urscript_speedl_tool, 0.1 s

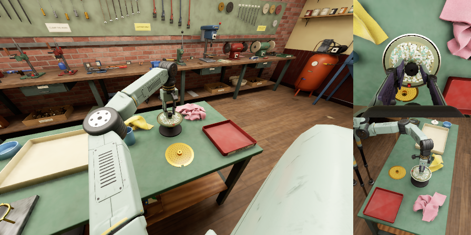R -40 388 579, 0 100 0, 89 0 45, 39. Base. Camera 516, 0 59 81, 100 0 0

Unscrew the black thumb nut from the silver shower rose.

speedl(in_tool([0.000, 0.000, 0.000, 0.00, 0.00, 0.00]), a=5)
rq_move(214)
set_base([0.000, 0.000, 0.00])
